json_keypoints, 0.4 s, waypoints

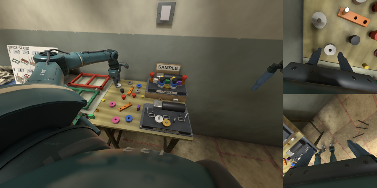R 546 -194 263, 0 0 -100, 0 -100 0, 110. L 467 536 42, 0 1 -100, -90 -43 0, 54. Base. Camera 96 48 479, 59 42 -69, 58 -81 0
{"right": {"points": [546.4, -194.4, 382.9, 546.4, -129.4, 262.9, 546.4, -259.4, 262.9]}, "left": {"points": [467.2, 534.8, 162.3, 433.7, 519.7, 42.2, 500.0, 551.7, 42.3]}, "base": [0.0, 0.0, 0.000]}

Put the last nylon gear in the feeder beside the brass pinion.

{"left": {"points": [466.1, 534.0, 135.4, 432.5, 518.9, 15.4, 498.8, 550.9, 15.4]}}
